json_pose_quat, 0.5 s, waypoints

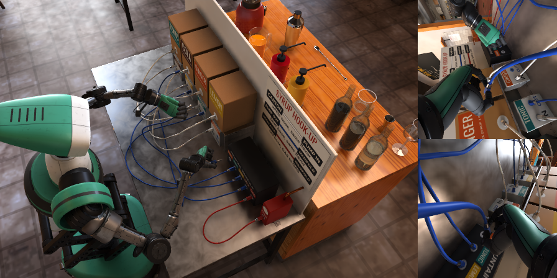R 601 -107 882, 74 -21 -64, 3 96 -28, 3, tips 18 34 107, 18 58 108, 6 45 63, -10 44 56, -22 42 50. L 560 119 1019, 82 16 -56, -19 98 -1, 3, tips 18 -35 107, 20 -59 108, 7 -46 62, -10 -44 55, -22 -42 51. Base. Camera 274 -785 2192, 22 51 -83, 91 -41 0
{"right": {"position": [0.601, -0.107, 0.882], "rotation": [0.402, -0.043, 0.905, -0.135], "gripper": 0.003, "thumb": [0.018, 0.034, 0.107], "index": [0.018, 0.058, 0.108], "middle": [0.006, 0.045, 0.063], "ring": [-0.010, 0.044, 0.056], "little": [-0.022, 0.042, 0.050]}, "left": {"position": [0.560, 0.119, 1.019], "rotation": [0.469, -0.087, 0.878, 0.042], "gripper": 0.003, "thumb": [0.018, -0.035, 0.107], "index": [0.020, -0.059, 0.108], "middle": [0.007, -0.046, 0.062], "ring": [-0.010, -0.044, 0.055], "little": [-0.022, -0.042, 0.051]}, "base": [0.000, 0.000, 0.000]}

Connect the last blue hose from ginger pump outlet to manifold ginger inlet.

{"right": {"position": [0.628, -0.102, 0.848], "rotation": [0.398, -0.035, 0.906, -0.140], "gripper": 0.000, "thumb": [0.021, 0.055, 0.093], "index": [0.023, 0.039, 0.094], "little": [-0.022, 0.042, 0.051]}, "left": {"position": [0.560, 0.119, 1.020], "gripper": 0.000, "thumb": [0.020, -0.045, 0.102], "index": [0.021, -0.049, 0.101], "little": [-0.021, -0.042, 0.051]}}
